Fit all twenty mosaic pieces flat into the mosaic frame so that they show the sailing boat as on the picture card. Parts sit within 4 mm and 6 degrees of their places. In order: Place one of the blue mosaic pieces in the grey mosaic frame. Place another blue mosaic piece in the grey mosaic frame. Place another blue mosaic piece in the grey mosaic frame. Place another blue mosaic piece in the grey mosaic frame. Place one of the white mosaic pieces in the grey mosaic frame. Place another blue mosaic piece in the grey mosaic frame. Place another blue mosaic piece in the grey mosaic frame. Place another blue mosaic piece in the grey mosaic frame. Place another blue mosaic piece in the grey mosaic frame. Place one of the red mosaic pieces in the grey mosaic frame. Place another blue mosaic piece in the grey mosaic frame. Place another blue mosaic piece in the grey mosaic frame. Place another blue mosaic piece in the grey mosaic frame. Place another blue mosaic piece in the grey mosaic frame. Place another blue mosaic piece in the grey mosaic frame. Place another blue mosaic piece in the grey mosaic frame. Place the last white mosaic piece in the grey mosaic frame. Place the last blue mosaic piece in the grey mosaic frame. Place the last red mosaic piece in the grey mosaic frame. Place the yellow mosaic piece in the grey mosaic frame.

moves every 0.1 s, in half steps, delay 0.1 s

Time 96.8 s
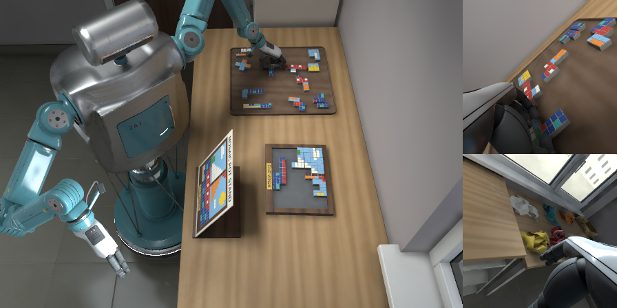C555 R421768353500600500565500424096t515488623i521606624m504606625e348763379 L543820585500600500400500494017t517475607i517431608m506456574e483710592

hold
hold
L500506500
L500512498
L500516498
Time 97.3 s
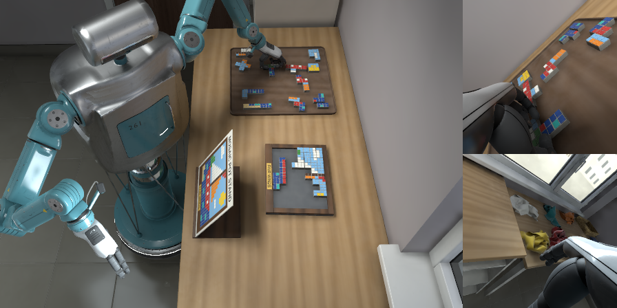C555 R421768353500600500565500424096t515488623i521606624m504606625e348763379 L543821585500600500400500495017t517475607i517431608m506456574e484711592

L500516500
L500512500
hold
hold
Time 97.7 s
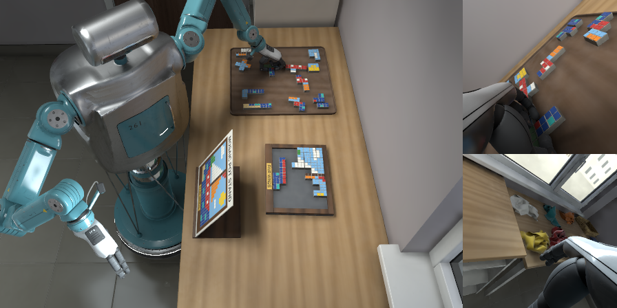C555 R421768353500600500565500424096t515488623i521606624m504606625e348763379 L543823585500600500400500495017t517475607i517431608m506456574e484713593

hold
Lt500495500i501505500
hold
Li500505500
Li500505500
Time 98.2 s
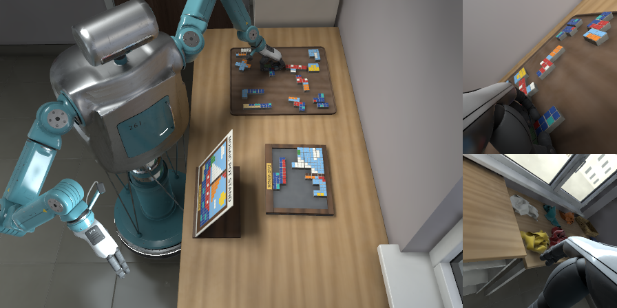C555 R421768353500600500565500424096t515488623i521606624m504606625e348763379 L543823585500600500400500495010t517471607i518435608m506456574e484713593

Lt500503500i501506500
Lt500501499i501503498
Lt500495497i501505496m500500497
Lt501489496i501507495
